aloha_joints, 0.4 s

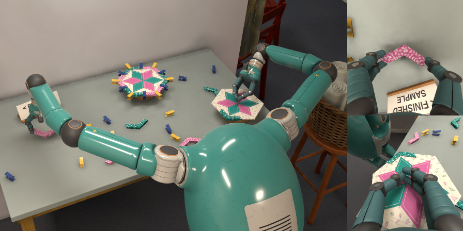R joints 105 97 -79 97 155 -89 -2, 412 -266 900, -42 71 -57, 90 42 -13, 0, tips 0 -6 145, 12 2 146, -12 2 146. L joints 109 77 -74 48 -83 93 68, 613 518 838, -1 -1 -100, 30 95 -1, 82, tips 0 51 146, 12 -49 147, -12 -47 147. Torso joints 325. Base. Camera -827 734 2182, 65 -36 -67, -45 -89 5
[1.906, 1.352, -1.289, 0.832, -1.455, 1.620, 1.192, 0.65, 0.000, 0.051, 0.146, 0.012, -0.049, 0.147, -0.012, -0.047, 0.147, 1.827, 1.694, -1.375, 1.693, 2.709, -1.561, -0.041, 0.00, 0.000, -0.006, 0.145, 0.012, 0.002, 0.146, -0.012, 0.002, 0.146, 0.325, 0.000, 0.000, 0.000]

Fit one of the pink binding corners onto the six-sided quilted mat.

[1.918, 1.436, -1.244, 1.299, -1.439, 1.635, 1.335, 0.53, 0.000, 0.041, 0.146, 0.012, -0.042, 0.147, -0.012, -0.041, 0.147, 1.827, 1.694, -1.375, 1.692, 2.708, -1.561, -0.041, 0.00, 0.000, -0.005, 0.144, 0.012, 0.002, 0.146, -0.012, 0.002, 0.146, 0.325, 0.000, 0.000, 0.000]
